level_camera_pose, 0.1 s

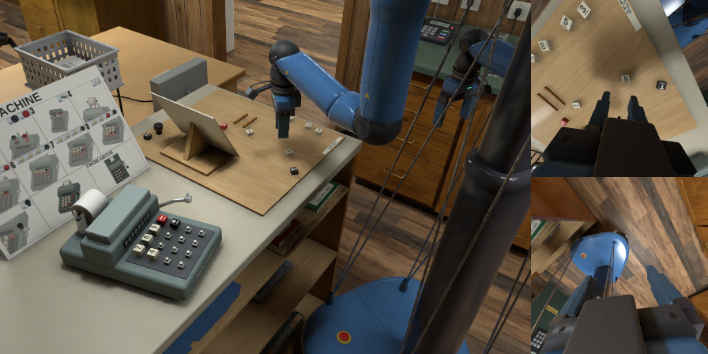R 551 691 1170, 0 100 0, 88 0 47, 94. L 63 702 1108, 2 100 7, 13 6 -99, 34. Base. Camera 1636, 2 62 79, 100 -3 0
R638673543500600500588500547094 L516676527502600507513506401034 B500500500

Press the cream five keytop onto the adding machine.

L525679541502600504497504400034
